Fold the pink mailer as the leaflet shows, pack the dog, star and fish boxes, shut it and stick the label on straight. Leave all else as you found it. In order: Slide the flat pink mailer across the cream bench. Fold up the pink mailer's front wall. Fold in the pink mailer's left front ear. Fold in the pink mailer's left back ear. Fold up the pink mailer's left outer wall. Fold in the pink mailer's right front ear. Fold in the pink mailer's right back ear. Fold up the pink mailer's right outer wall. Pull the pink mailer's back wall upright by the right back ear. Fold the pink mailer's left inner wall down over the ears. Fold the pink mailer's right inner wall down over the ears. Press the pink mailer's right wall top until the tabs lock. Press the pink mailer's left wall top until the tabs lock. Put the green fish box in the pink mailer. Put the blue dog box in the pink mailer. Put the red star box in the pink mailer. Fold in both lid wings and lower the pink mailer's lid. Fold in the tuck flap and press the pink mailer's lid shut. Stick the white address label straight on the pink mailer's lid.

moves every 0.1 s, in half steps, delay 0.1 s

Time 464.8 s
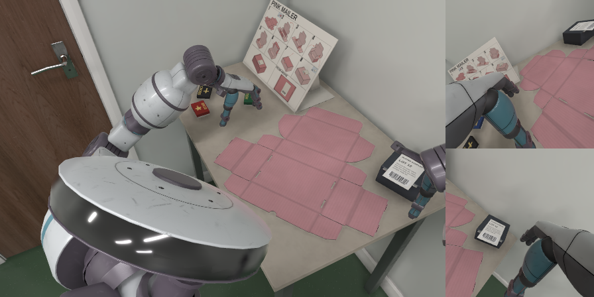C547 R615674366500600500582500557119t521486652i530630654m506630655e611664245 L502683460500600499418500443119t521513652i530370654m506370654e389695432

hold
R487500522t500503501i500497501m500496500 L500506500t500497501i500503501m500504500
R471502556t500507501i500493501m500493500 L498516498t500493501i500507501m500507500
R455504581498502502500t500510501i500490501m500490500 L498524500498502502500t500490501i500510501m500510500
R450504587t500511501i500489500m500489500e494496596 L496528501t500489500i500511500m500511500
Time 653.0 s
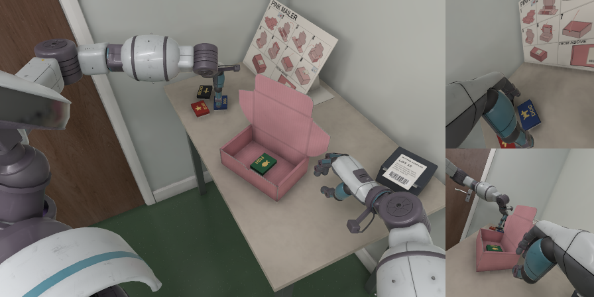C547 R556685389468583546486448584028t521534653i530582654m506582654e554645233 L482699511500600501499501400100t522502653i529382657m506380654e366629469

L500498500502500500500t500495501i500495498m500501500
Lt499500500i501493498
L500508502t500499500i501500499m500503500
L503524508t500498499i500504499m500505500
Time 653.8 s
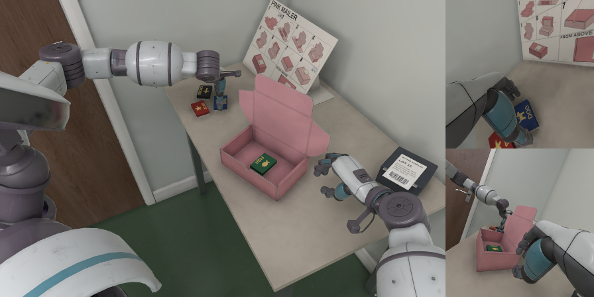C547 R556684388468583546485448584028t521534653i530582654m506582654e554645233 L483707513500600502499502400093t521498653i530383655m506386654e368633468

L498526500i500504500
L498514500
Li500503500
Lt500499500i500500499m500501500
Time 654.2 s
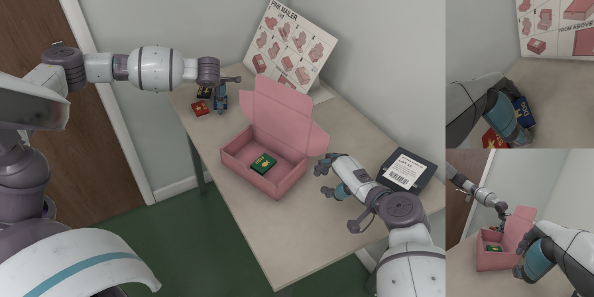C547 R556684388468583546485448584028t521534653i530582654m506582654e554645233 L483711513500600502499502400089t521496653i530387655m506387654e369635468

Lt500496500i500503500m500504500
Lt500495500i500505500m500505500
Li500507500m500505500
Lt500495500m500505500
Li500505500m500505500
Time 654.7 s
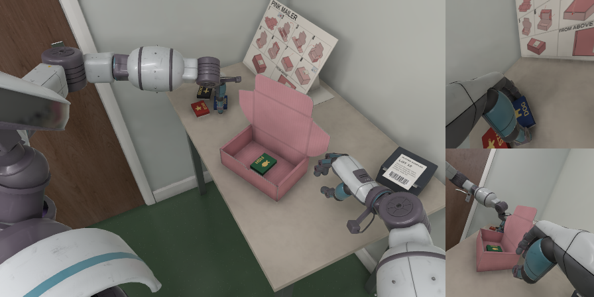C547 R556684388468583546485448584028t521534653i530582654m506582654e554645233 L483711513500600502499502400080t521492653i530392654m506392654e369635468

Lt500496500i500506500m500505500
Lt500496500i500506500m500505500
Lt500501500i500505500m499500500
Lt500496500i500502500m500501500
Lt500490500i500504500m500502500
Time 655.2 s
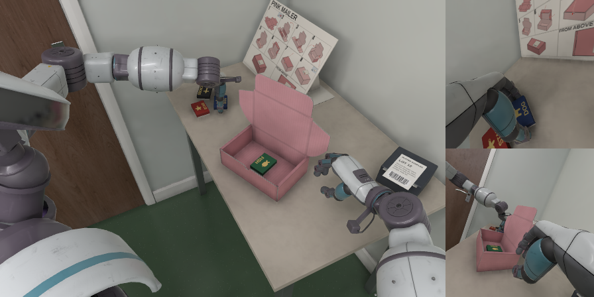C547 R556684388468583546485448584028t521534653i530582654m506582654e554645233 L483711513500600502499502400073t521491653i530398654m505397655e369635468

Lt501484499i500507500m501504499
Lm500504499
Lt501485499i500510499m500506499
Li500511499m500507499
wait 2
L500492500e500488502
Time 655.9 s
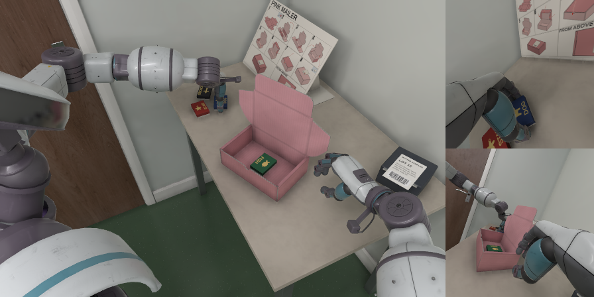C547 R556684388468583546485448584028t521534653i530582654m506582654e554645233 L483711513500600502499502400069t522488653i530398654m506398654e369635468

L500480500
L502462500
L500456498
L500466500
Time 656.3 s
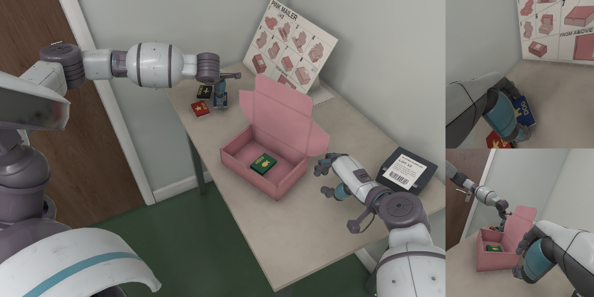C547 R556684388468583546485448584028t521534653i530582654m506582654e554645233 L483706513500600502499502400069t522488653i530398654m506398654e368633468

L500486500
hold
hold
L497464480500508498500
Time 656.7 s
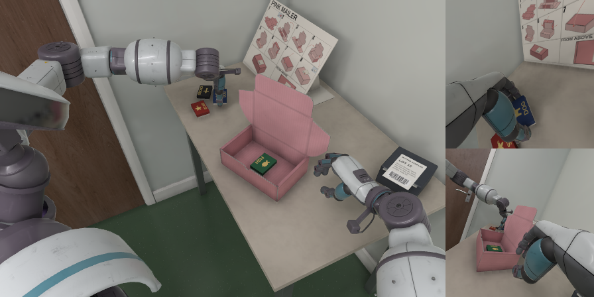C547 R556684388468583546485448584028t521534653i530582654m506582654e554645233 L483703513500600502499502400069t522488653i530398654m506398654e368632469

L493426457500516498500e460468503
L487412435499520496500e452462502
L487428419500520498500e453470500
L487448409500520498500e459478499
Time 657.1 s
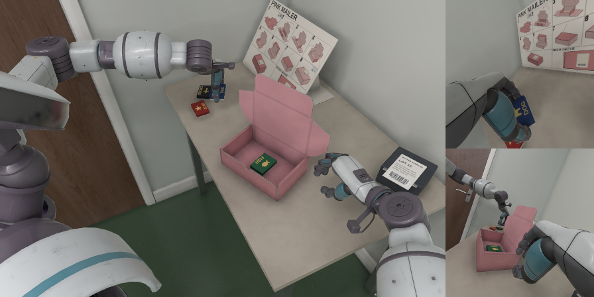C547 R556684388468583546485447584028t521534653i530582654m506582654e554645233 L481690503502600502488502401069t522488653i530398654m506398654e361627469

L492462404500522498500e467484497
L493476398500522500500e475488498
L495482393500524500500
L498492391500524500500
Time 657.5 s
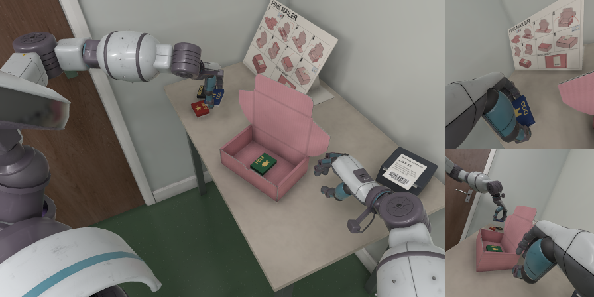C547 R556684388468583546486448584028t521534653i530582654m506582654e554645233 L479683483504600503473504404069t522488653i530398654m506398654e354623468

R500498500 L504494392500524500500
L513500392500524500500e512500502
L521504395500526502500
L536506401500528502500
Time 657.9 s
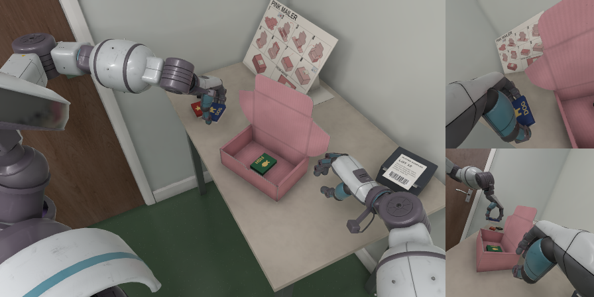C547 R556684388468583546485448584028t521534653i530582654m506582654e554645233 L480682461505600504457506410069t522488653i530398654m506398654e353624468

L552508410498530502500e556506505
L571514425497528505500e572506506
L586520441495526505500e587510502
L594528456495522505500e591514499
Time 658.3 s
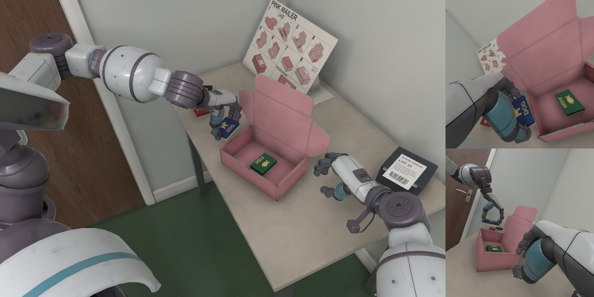C547 R556684388468583546485448584028t521534653i530582654m506582654e554645233 L492684443503600503439504421069t522488653i530398654m506398654e365625469

L590530469495520505500
L556522483
L521508494
hold
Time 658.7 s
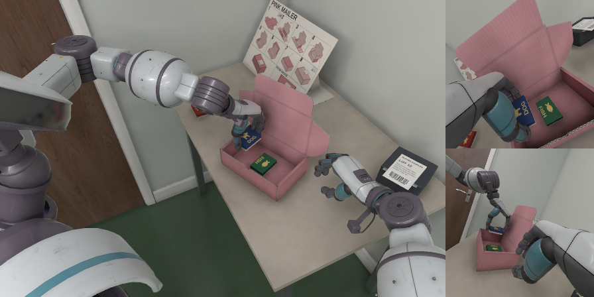C547 R556685388468583546486448584028t521534653i530582654m506582654e554645233 L507689437499600500431499428069t522488653i530398654m506398654e382628469

hold
hold
hold
L503532504502500498500
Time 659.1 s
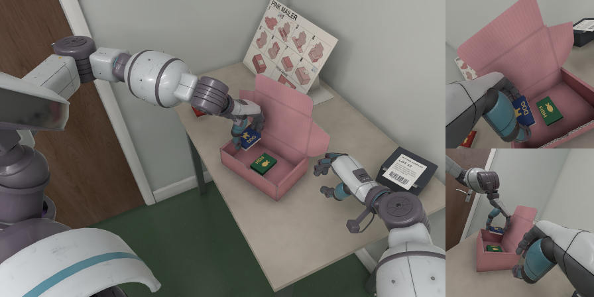C547 R556684388468583546485448584028t521534653i530582654m506582654e554645233 L506689437500600500431500428069t522488653i530398654m506398654e382628469

L503564508504500497500e499528496
L501588506
L501586504
L500570500
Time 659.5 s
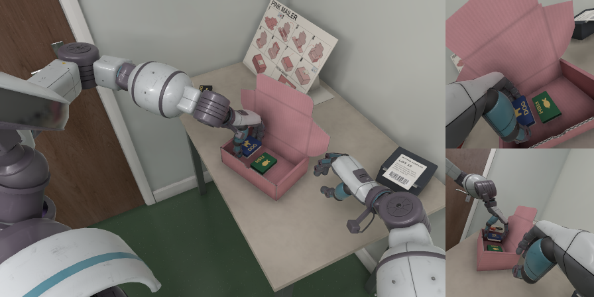C547 R556684388468583546485448584028t521534653i530582654m506582654e554645233 L507702438501600501431501428069t522488653i530399654m506398654e382633468

L500544500t501489500i500507500m500504500e501520496
L500520500t500496500i500502500m500501500e502506498
Lt500501500i500499500m500499500
L500500500
